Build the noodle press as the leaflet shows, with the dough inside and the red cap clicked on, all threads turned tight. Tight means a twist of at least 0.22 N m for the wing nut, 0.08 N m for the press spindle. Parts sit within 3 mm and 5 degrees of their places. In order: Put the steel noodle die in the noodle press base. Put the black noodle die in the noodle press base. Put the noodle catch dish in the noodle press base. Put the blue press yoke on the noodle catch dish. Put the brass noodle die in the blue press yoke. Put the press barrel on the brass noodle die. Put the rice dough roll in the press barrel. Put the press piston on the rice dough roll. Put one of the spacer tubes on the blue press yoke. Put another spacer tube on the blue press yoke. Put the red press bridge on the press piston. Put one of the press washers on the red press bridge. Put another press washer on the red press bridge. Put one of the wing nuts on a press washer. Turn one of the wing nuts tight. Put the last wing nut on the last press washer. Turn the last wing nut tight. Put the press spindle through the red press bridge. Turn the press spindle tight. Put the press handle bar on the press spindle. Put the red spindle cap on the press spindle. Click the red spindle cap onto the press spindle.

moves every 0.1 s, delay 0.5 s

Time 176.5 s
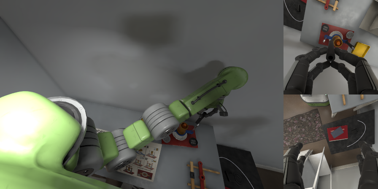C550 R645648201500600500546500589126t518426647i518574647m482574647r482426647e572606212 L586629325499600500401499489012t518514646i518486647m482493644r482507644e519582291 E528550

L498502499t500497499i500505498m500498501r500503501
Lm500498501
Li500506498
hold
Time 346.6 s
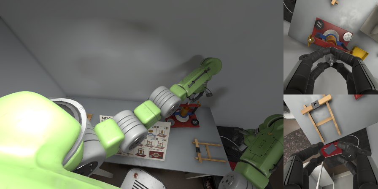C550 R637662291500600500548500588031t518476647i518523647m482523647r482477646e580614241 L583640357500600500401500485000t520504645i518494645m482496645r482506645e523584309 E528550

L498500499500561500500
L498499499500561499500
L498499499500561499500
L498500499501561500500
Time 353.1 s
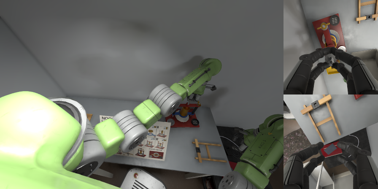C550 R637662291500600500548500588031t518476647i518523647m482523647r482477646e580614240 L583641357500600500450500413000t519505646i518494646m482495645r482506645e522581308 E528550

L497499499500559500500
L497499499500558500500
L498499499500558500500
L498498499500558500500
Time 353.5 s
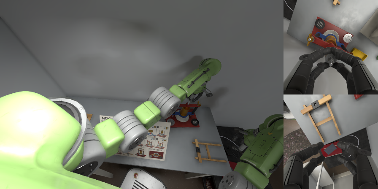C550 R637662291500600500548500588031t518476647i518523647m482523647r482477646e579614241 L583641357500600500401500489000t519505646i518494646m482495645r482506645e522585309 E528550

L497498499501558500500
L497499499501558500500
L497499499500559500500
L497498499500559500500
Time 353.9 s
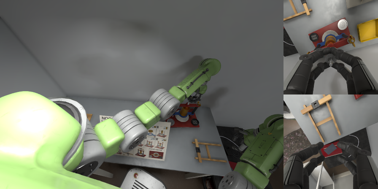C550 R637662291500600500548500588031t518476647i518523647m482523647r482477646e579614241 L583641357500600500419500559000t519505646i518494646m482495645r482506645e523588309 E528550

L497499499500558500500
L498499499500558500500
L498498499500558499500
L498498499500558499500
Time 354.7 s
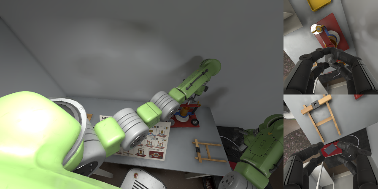C550 R637662291500600500548500588031t518476647i518523647m482523647r482477646e580614241 L583642357500600500567501574000t519505646i518494646m482495645r482506645e523592309 E528550

Lt499486493i500521489m500519490r500481490
Lt499489494i500518491m500515492r500485492
hold
hold
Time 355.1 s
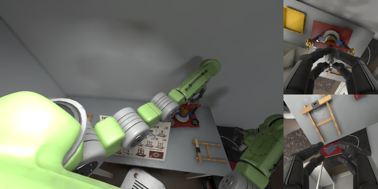C550 R637662291500600500548500588031t518476647i518523647m482523647r482477646e580614241 L583642357500600500599500512000t519505646i518494646m482495645r482506645e523593309 E528550

hold
Le503502503
Le503502503
hold
L499497499
hold
L499498498t499491495i500516492m500513493r500486493
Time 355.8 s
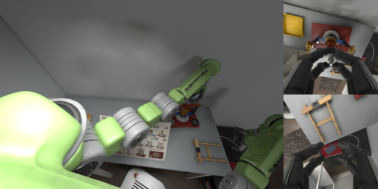C550 R637662291500600500548500588031t518476647i518523647m482523647r482477646e580614241 L583642357500600500600500509000t519505646i518494646m482495645r482506645e523593309 E528550

L499499498500498500500t499499498i500506496m500504497r500495497
L499499498500497500500t499508501i500494500m500493501r500506501
L498499498500496499500t499510501i500490501m500490502r500510502
L498499498500493499500t499510501i500490501m500489502r500511502
L498499498500488500500i500491501m500491501
L498499498500476500500t500502500i500496500m500497500r500502500
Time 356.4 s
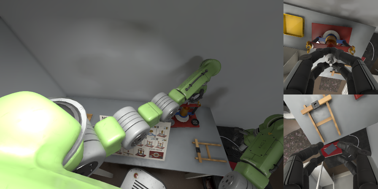C550 R637662291500600500548500588031t518476647i518523647m482523647r482477646e580614241 L583642357500600500600500509000t519505646i518494646m482495645r482506645e524593309 E528550

L497499499500459500500i500499500
L497500499499446500500t500499500i500502500m500502500
L498499500499442500500
L498499499500441500500m500501500
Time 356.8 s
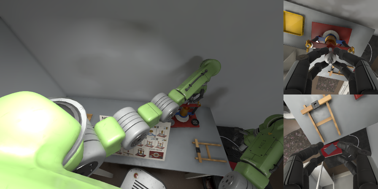C550 R637662291500600500548500588031t518476647i518523647m482523647r482477646e580614241 L583642357500600500598500518015t518516647i518485646m482485647r482516647e523594309 E528550

L497499499500442500500
L498499498500442500500
L498499499500442500500e500495501
L498499499500442500500
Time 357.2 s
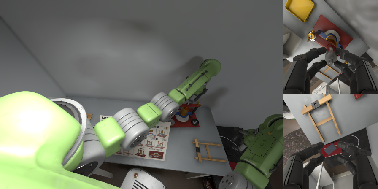C550 R637662291500600500548500588031t518476647i518523647m482523647r482477646e580614241 L583642357500600500570500571018t518516647i518483647m482483647r482517647e523592309 E528550

L498499499500441500500
L498499499500441500500
L498500499500441499500
L498499499500442499500
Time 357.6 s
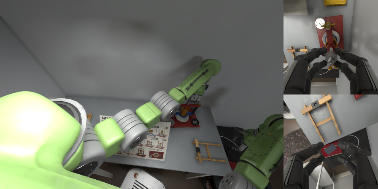C550 R637662291500600500548500588031t518476647i518523647m482523647r482477646e580614241 L583641357500600500494500600016t518516646i518484647m482484647r482516647e523590309 E528550

L497498499500442500500e500492501
L497499499500442500500
L498499499500442500500
L498500499500442499500e501491502
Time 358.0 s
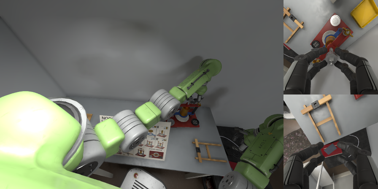C550 R637661291500600500548500588031t518476647i518523647m482523647r482477646e580614241 L583642357499600500421499561016t518516646i518484647m482484647r482516647e523587308 E528550

L498498499500442499500e501497502
L498499499500441500500
L498499499500442500500
L498498499500442499500
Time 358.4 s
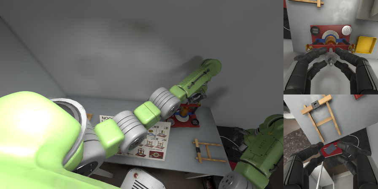C550 R637662291500600500548500588031t518476647i518523647m482523647r482477646e580614241 L583642357500600500402500482016t518516646i518484647m482484647r482516647e523583308 E528550

L498499499500442499500
L498499499500441500500
L498499499500441500500
L498499499500442500500
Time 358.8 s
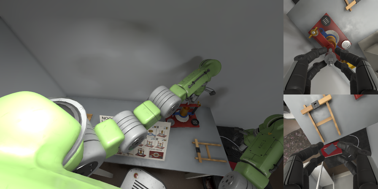C550 R637662291500600500548500588031t518476647i518523647m482523647r482477646e580614241 L583642357499600500448500415016t518516646i518484647m482484647r482516647e523580308 E528550

L498499499500442499500
L497499499500455500500
L497499499500477500500
hold
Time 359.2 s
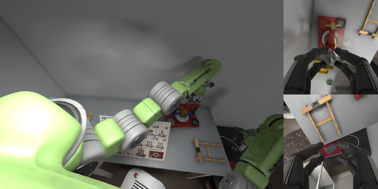C550 R637662291500600500548500588031t518476647i518523647m482523647r482477646e580614241 L583642357500600500530500404016t518516646i518484647m482484647r482516647e523574308 E528550

L498499499500499500500
hold
hold
L498500500500501499500t500495500i500505500m500505500r500495500
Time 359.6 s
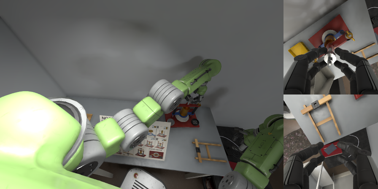C550 R637662291500600500548500588031t518476647i518523647m482523647r482477646e580614241 L583642357500600500585500447016t518516646i518484647m482484647r482516647e522574308 E528550

L498499501500502499500
L497499501500504500500t500495500i500505500m500505500r500495500
L498499500500506500500t500495500i500505500m500505500r500494500
L498499499500510500500t500495500i500505500m500506500r500499500
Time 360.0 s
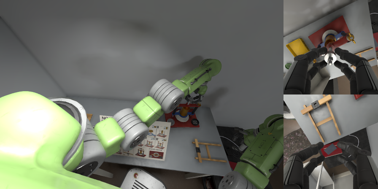C550 R637662291500600500548500588031t518476647i518523647m482523647r482477646e580614241 L583641357500600500586500449016t518516646i518484647m482484647r482516647e523574309 E528550

L498499499500517500500t500495500i500505500m500506500
L498500499500533500500t500499500i500501500m500503499r500496499
L498500499500548500500t500493496i500511495m500513494r500485494
L498500499501556500500t500486493i500521489m500522488r500476489
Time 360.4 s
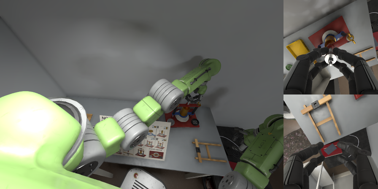C550 R637662291500600500548500588031t518476647i518523647m482523647r482477646e580614241 L583642357500600500584500445006t518511646i518489647m482489647r482512647e523574309 E528550

L498500499500558499500t500482490i500527484m500527484r500472484
L498499499500559499500m500524486r500474486
L498499499500558500500i500525486r500475486
L499499499501558500500
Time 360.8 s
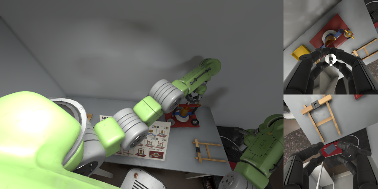C550 R637662291500600500548500588031t518476647i518523647m482523647r482477646e580614241 L583642357500600500559500419000t518507647i518492647m482492647r482511647e523576309 E528550

L498499499500558500500
L498499499500559500500
L498499499500559500500
L498499499500558500500
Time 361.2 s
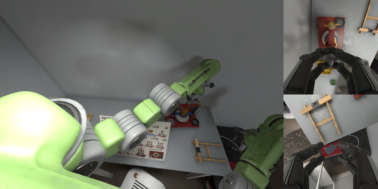C550 R637662291500600500548500588031t518476647i518523647m482523647r482477646e580614241 L583642357500600500480500402000t519505645i518494646m482496645r482506646e522581309 E528550

L497499499500558500500
L497499499500558500500
L497499499500559500500
L497499499501558500500
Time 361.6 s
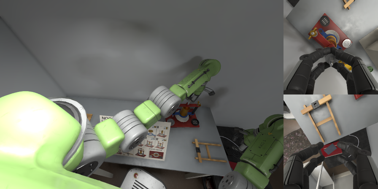C550 R637662291500600500548500588031t518476647i518523647m482523647r482477646e580614241 L583642357500600500413500450000t519505645i518494646m482496645r482506646e523584309 E528550

L498499500501558500500
L498499500500559500500
L497499500500558500500
L498499500500558500500
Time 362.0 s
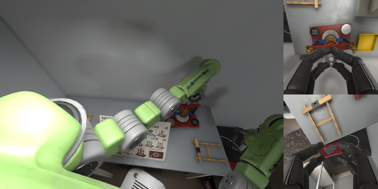C550 R637662291500600500548500588031t518476647i518523647m482523647r482477646e580614241 L583642357500600500405500531000t519505645i518494646m482496645r482506646e523587309 E528550

L498499500500558500500
L498499500500558499500
L498499500500559499500
L498499500501559500500
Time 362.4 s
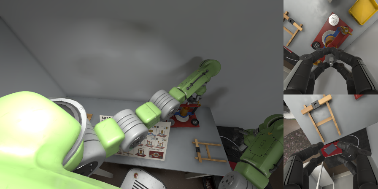C550 R637662291500600500548500588031t518476647i518523647m482523647r482477646e580614241 L583642357500600500460500592000t519505645i518494646m482496645r482506646e523590310 E528550

L498499500501558500500
L498499500500558500500
L498499500500555499500
L499498500500535499500
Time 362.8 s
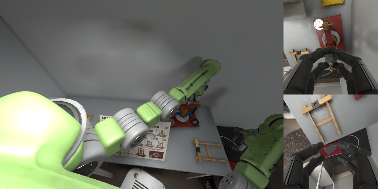C550 R637662291500600500548500588031t518476647i518523647m482523647r482477646e580614241 L583643357500600499542501591000t519504645i518494646m482496645r482506646e523592310 E528550

hold
L499498500500502500500
Le501504501
hold
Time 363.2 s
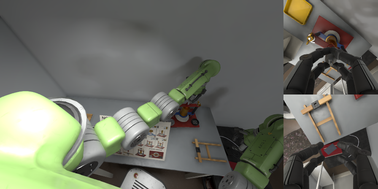C550 R637662291500600500548500588031t518476647i518523647m482523647r482477646e580614241 L583643357499600500596501530000t519504645i518494646m482496645r482506646e523593310 E528550

Le500504501
hold
hold
L498499499500500500500
